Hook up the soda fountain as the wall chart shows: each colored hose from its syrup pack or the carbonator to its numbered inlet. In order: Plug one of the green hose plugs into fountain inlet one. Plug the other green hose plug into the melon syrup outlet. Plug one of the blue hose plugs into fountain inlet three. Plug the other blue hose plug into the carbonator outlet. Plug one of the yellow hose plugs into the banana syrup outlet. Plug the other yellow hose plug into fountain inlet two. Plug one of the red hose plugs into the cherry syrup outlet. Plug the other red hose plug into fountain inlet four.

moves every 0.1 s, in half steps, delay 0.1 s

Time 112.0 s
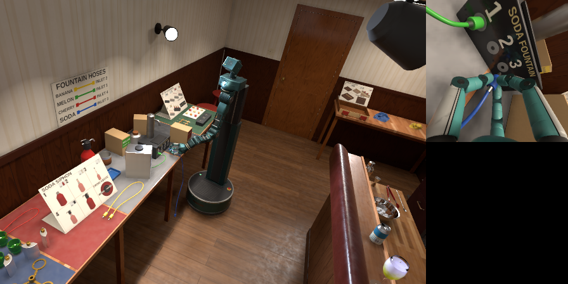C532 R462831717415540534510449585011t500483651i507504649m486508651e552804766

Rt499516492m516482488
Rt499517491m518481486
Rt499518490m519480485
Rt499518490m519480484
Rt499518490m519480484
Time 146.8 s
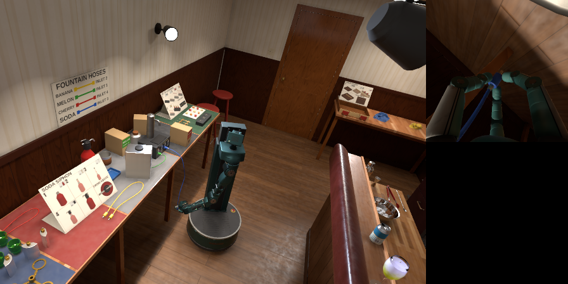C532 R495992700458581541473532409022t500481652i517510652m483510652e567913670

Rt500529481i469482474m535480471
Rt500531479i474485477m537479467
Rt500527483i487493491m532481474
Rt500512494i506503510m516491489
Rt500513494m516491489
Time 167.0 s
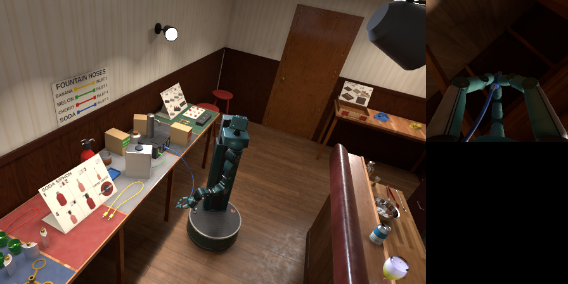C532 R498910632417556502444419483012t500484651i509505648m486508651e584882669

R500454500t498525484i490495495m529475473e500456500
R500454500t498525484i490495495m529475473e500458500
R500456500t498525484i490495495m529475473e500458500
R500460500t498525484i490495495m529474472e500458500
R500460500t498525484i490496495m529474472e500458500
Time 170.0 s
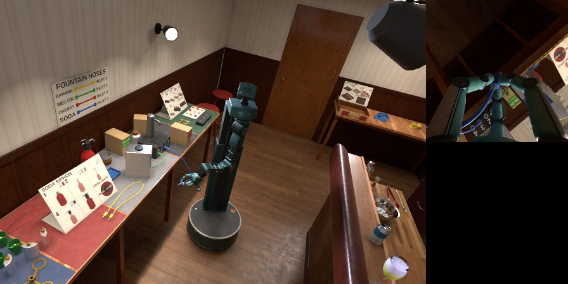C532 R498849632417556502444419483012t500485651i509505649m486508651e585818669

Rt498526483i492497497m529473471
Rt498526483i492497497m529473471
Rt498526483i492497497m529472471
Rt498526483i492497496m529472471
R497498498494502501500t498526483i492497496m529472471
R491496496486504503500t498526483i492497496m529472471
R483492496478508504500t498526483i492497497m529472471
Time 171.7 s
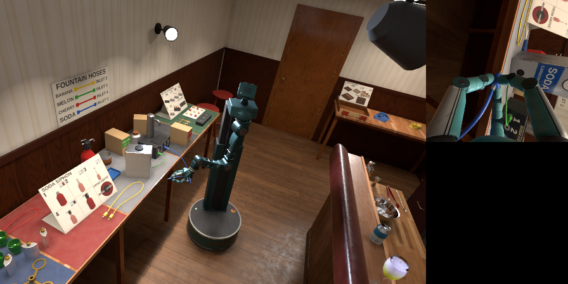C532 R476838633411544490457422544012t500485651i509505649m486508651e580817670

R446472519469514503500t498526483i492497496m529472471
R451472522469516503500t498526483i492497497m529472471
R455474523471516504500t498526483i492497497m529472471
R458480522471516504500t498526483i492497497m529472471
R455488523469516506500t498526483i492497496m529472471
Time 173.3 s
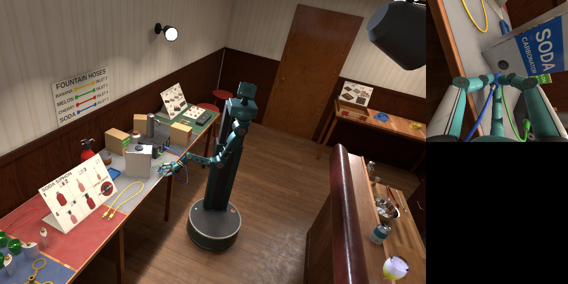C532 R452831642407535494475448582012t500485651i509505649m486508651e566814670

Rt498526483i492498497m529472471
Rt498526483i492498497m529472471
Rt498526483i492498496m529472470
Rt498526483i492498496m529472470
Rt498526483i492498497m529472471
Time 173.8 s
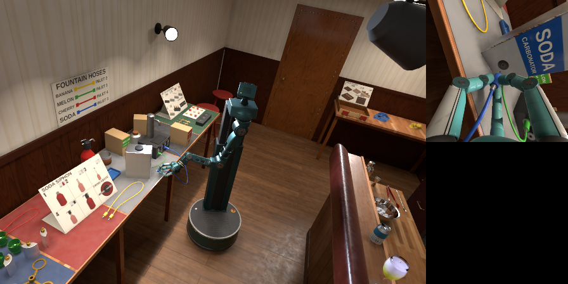C532 R452831642407535494475448582012t500485651i509505649m486508651e566814670

Rt498526483i492498497m529472471
Rt498526483i492498497m529472471
Rt498526483i492498497m529472471
Rt498526483i492498497m529472471
Rt498526483i492498497m529472471
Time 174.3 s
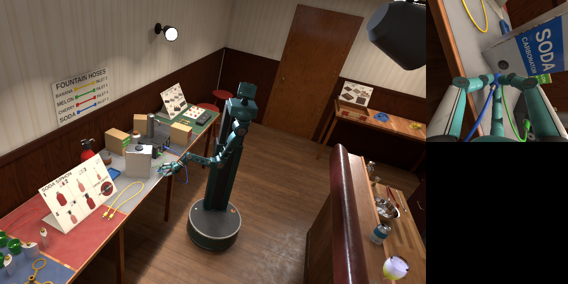C532 R452831642407535494475448582012t500485651i510505649m486508651e566814670

Rt498526483i492498497m529472471
Rt498526483i492498497m529472471
Rt498526483i492498497m529472471
Rt498526483i492498497m529472471
Rt498526483i492498497m529472471
Rt498526483i492498497m529472471
Rt498526483i492498497m529472471
Rt498526483i492498496m529472470
Rt498526483i492498496m529472470
R494500501t498526483i492498497m529472471
R484500499503500502500t498526483i492498497m529472471
R476500496506500502500t498526483i492498497m529472471
R473498494509498501500t498526483i492498497m529472471
R476500496t498526483i492498497m529472471
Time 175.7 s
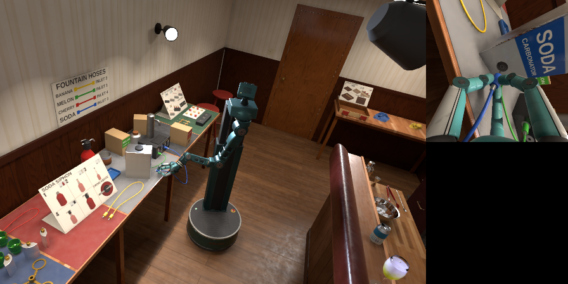C532 R449831641406534495476446581012t500485651i510505649m486508651e563813669

R482500498t498526483i492498497m529472471
R490500500502500501500t498526483i492498497m529472471
R493498500t498526483i492498497m529472471
R494500498t498526483i492498497m529472471
R493502500t498526483i492498497m529472471
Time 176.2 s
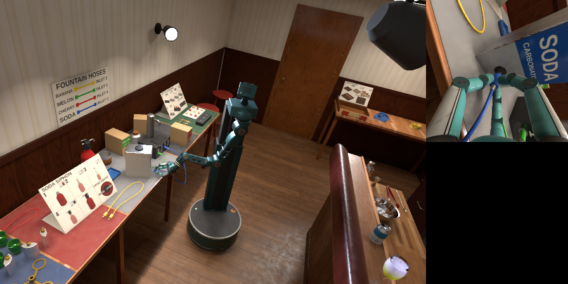C532 R445831641406534495475443579012t500485651i509505649m486508651e559812669

R494502501t498526483i492498497m529472471
R496500502t498526483i492498497m529472471
R496498499t498526483i492498497m529472471
R496498499t498526483i492498497m529472471
R496498499t498526483i492498497m529472471
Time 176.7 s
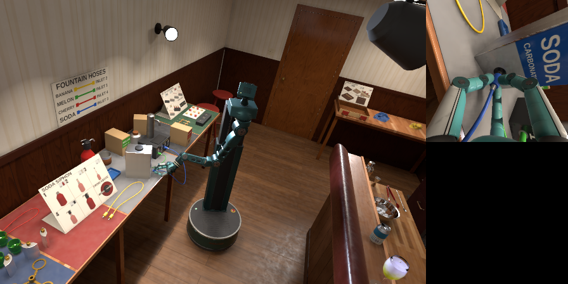C532 R443832641406534495475443578012t500485651i509505649m486508651e558811668

Rt498526483i492498497m529472471
Rt498529480i488496494m532471466
Rt498532477i484493490m535470461
Rt498534474i480491487m537470458
Rt498532477i481491487m534470462
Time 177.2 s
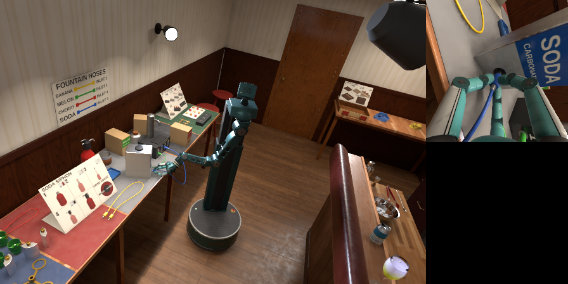C532 R443832641406534495475443578012t500485651i509505649m486508651e557811668

R496500499496500499500t498531478i481492488m534470464
R491502499482500498500t498531478i481492488m534470463
R487502501468500497500t498531478i481492488m534470463
R482502502462500496500t498531477i482492488m534470463
R478504500462500496500t498531477i482492488m534470463
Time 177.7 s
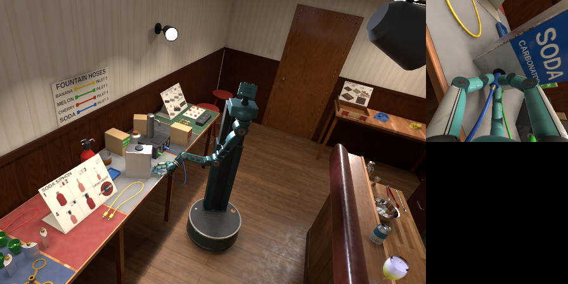C532 R442832641406534490475456586011t500485651i509505648m486508651e557811669

R480506501462500496500t498531478i482492489m534470463
R480506501471500497500t498531478i482492489m534470463
R478506497497500501500t498531478i482492489m534470463
R477506494523500501500t498531478i482493490m534470463
R476506493535500502500t500530480i471483474m537478467
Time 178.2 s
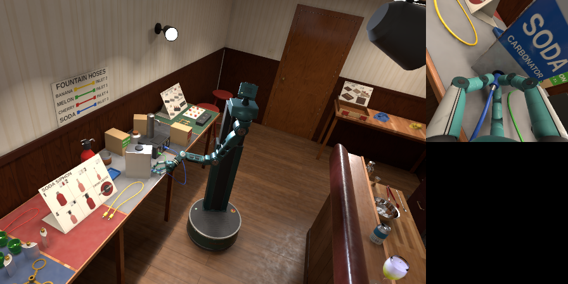C532 R440832641407533484474473593011t500485650i509505648m486508651e554810671

R485504494532500503500
R488504497519500501500
R489504498507500500500
R491504499
hold
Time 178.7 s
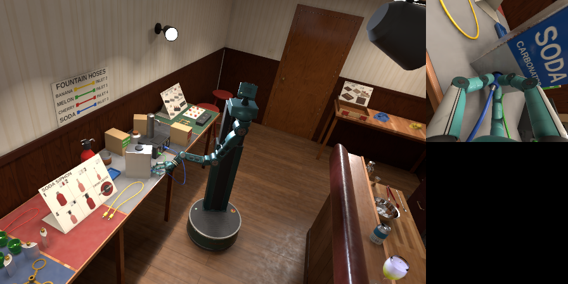C532 R440832641406534490475456586011t500485650i509505648m486508651e554810670

hold
R496502499
R498500499
R501500498
R503500499
R500500500
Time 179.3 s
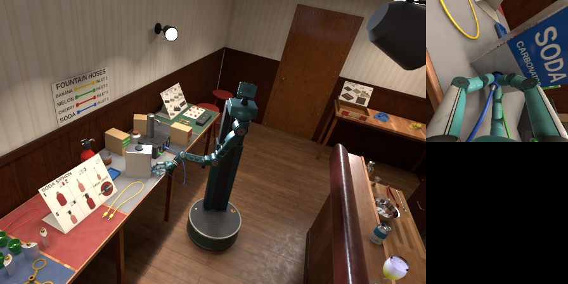C532 R440831641406534490475456586011t500485651i509505648m486508651e555810670

R498500499t500522487i479488484m529483479
Rt500508496i492496495m511494494
Rt500499500i501500500m500500501
R503500499t500499500i501501500m499500500
R510500500t500501499m501500499
R522496503t500501499m501500499
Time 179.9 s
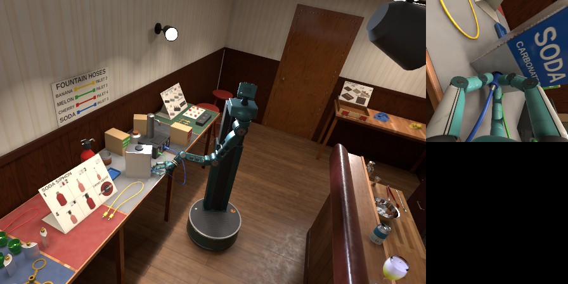C532 R440831641406534490475456586015t500482651i510505648m483510652e555810670

R534490504t500497499i503502500m498501499
R545476504
R548466504t500496501i506503502m497502500
R533472505t500497502i507504504
R513488502t500497502i507504504m498501501
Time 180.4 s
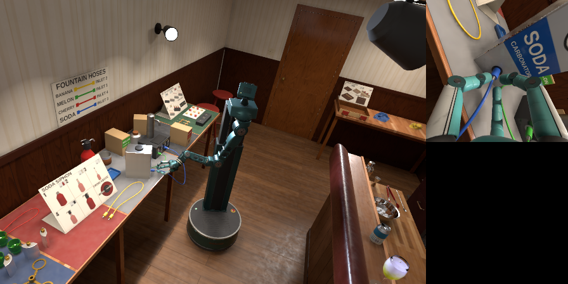C532 R449827641407534490475456586021t500480650i513508648m481511651e563813670

hold
Ri503502501
Rt500499500
hold
R503496499
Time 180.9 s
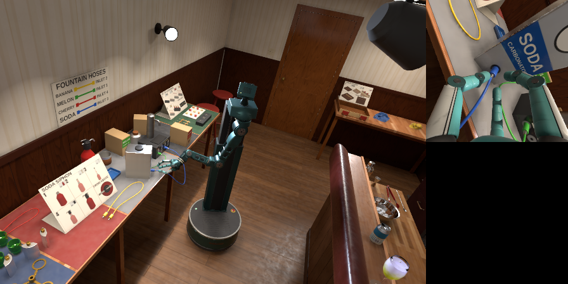C532 R451825642407534490475456586031t500476652i520512652m480512652e564814671

R518482495497498501500
R541470487496494499500
R567468476499484494500
R585474464501474488500
R594482455502468487500
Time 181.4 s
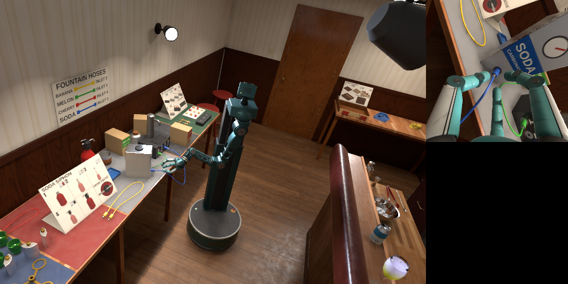C532 R461820638409536482467458584031t500476652i521512652m480512652e568815671

R594488451502464487500
R593494450501464488500
R594496448500464490500
R597500447501466491500
R597500447500466493500
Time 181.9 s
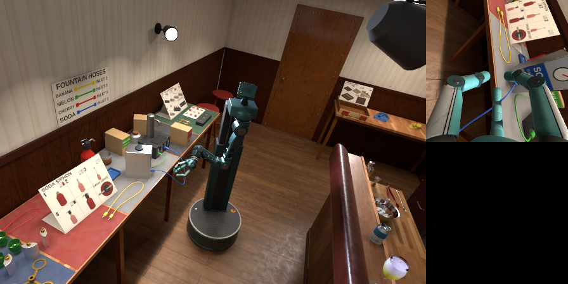C532 R486818624422545456439462569031t500476652i521512652m480512652e576817672

R594500448499466494500
R594500448499466494500
R594500448499468497500
R592500447499470497500
R594500448501470498500
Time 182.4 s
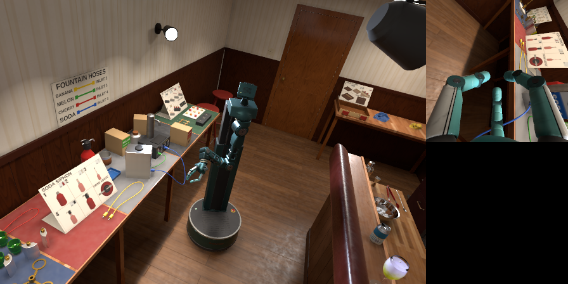C532 R512818610440548436420465549031t500476652i521512652m480512652e585818672

R594498448500470500500
R594498448500470500500
R594500448501472498500
R594500448501472498500
R594500448503472499500
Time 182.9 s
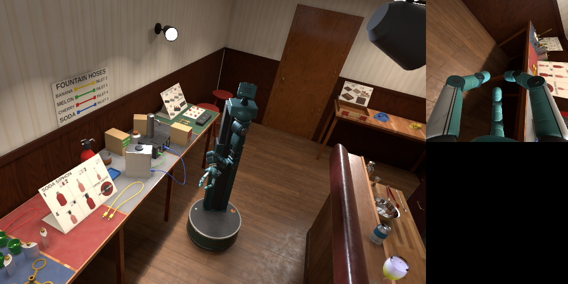C532 R537817596458549424410465527031t500476652i521512652m480512652e592818675

R592498447503472499500
R592498447503472499500
R593498445501472498500
R592500447503472499500
R592500447503470499500
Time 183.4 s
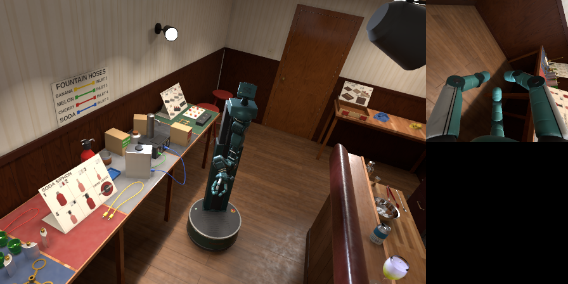C532 R563817581478551417407464503031t500476652i521512652m480512652e591818675

R593498445503470499500
R593498445504470498500
R593498445504470498500
R592500444505470496500
R593500445505468496500
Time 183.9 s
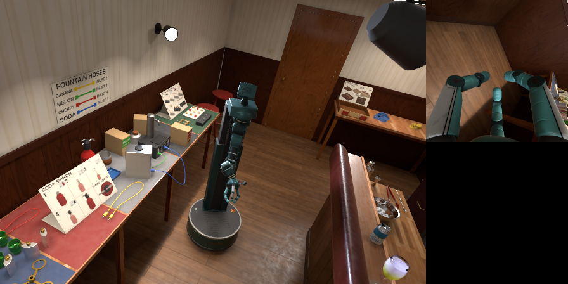C532 R588817567500554416409465477031t500476652i521512652m480512652e587817665

R591498446505468496500
R592498444503468495500
R593498445503466495500
R589498447503468495500
R578498454508478496500
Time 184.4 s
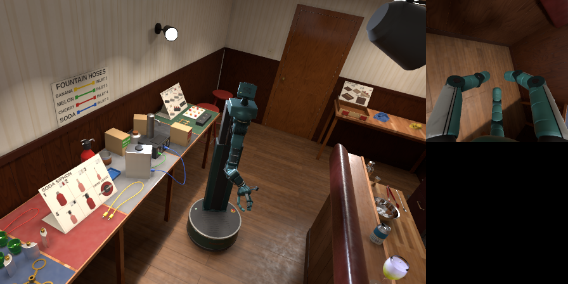C532 R613817553526557422419469451031t500476652i521512652m480512652e588813647

R561498464512490496500
R532498481509496497500
R511498495
hold
hold
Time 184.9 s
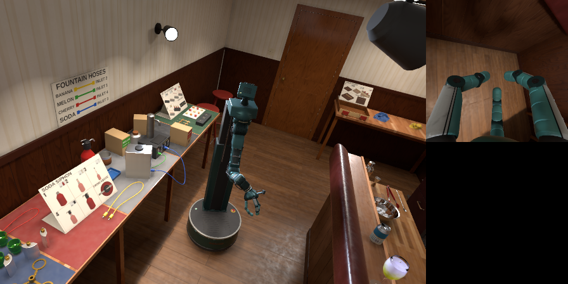C532 R624817547533561428422475443031t500476652i521512652m480512652e591809636

R498500499
B500500493
B500500482
R500500500 B500500468
R497500501 B500500456
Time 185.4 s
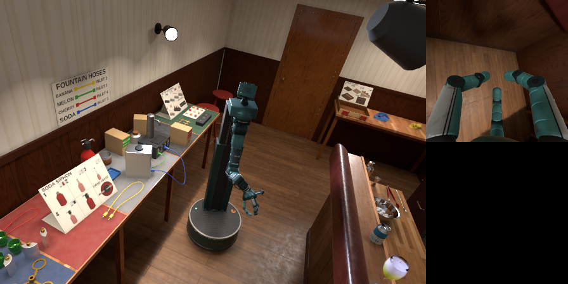C532 R619817545530561427420475445031t500476652i521512652m480512652e589809636

B500500445
R497500501 B500500436
B500500429
R498500499 B500500424
B500500422
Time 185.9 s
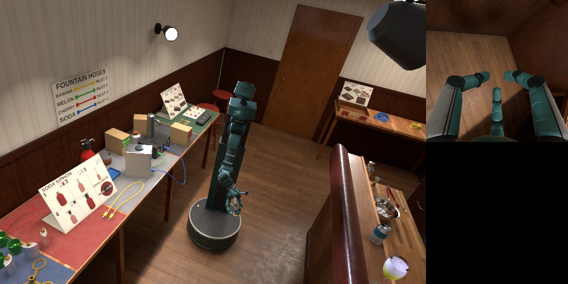C532 R585817542514561422410475465031t500476652i521512652m480512652e577809637

R497498501500502500500 B500500422
B500500423
B500500428
B500500435
R503500499 B500500444
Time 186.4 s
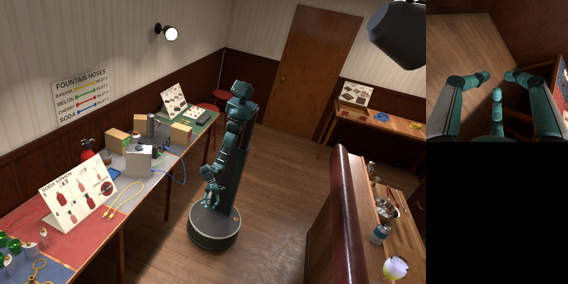C532 R543817549491561421404475491031t500476652i521512652m480512652e562809642

B500500454
B500500466
R503500499 B500500479
B501500491
R504500498500498500500 B506500494
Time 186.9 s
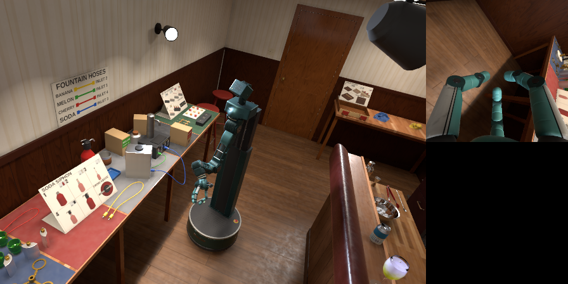C532 R525817556481561423403475504031t500476652i521512652m480512652e555809647

B516500489
B528500480
R493504495 B538499471
R492506494 B547498463
B555498457
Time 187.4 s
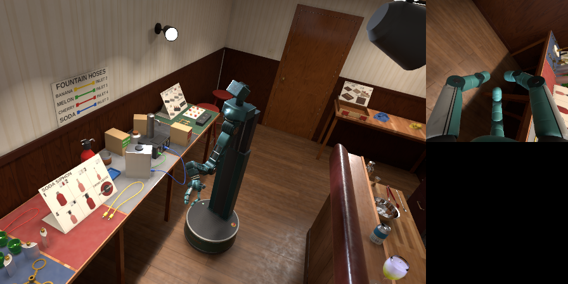C532 R513816552477561424404475508031t500476652i521512652m480512652e546809640

B562498454
R497500501 B566497450
R497500501500502500500 B569497446
B569497447
B568497448
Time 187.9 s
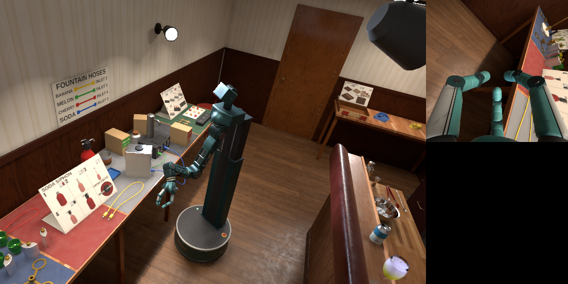C532 R463817541463561430407475528031t500476652i521512652m480512652e517809623

B564497450
B559497454
B553498461
B544498468
B535499474
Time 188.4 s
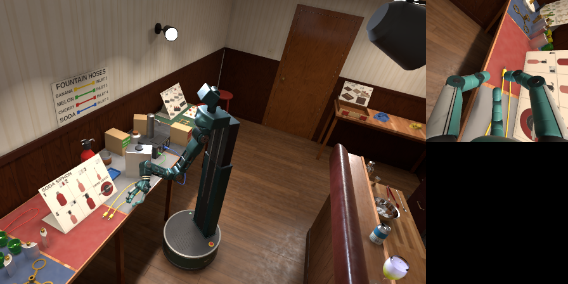C532 R423817539452561437413475542031t500476652i521512652m480512652e486809611

R504498501 B524499482
B513499491
hold
R506496502
hold
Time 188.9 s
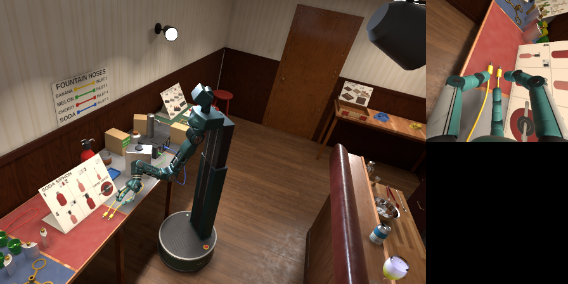C532 R407817540449561440415475547031t500476652i521512652m480512652e474809608

hold
R498502499500498500500
hold
hold
hold
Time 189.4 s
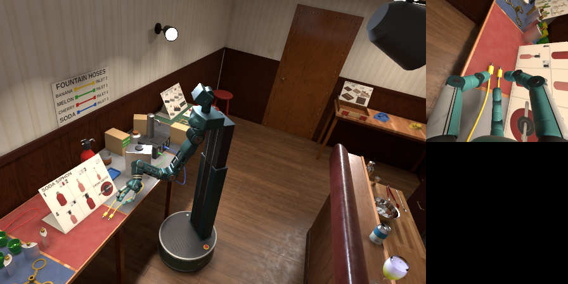C532 R408817540449561439415475546031t500476652i521512652m480512652e475809608

R497504501501492503500
R490508500500482507500
R480516501499472512500
R474522502500466514500
R473528504499464516500
